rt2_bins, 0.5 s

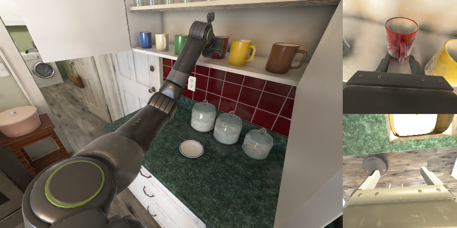R 398 -564 351, 0 0 -100, 0 -100 0, 110. L 793 407 539, 88 15 -45, 17 -99 0, 51. Camera 122 59 678, 61 57 -55, 68 -73 0

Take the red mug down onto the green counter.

0 128 128 128 128 128 128 0 130 128 128 127 129 128 231
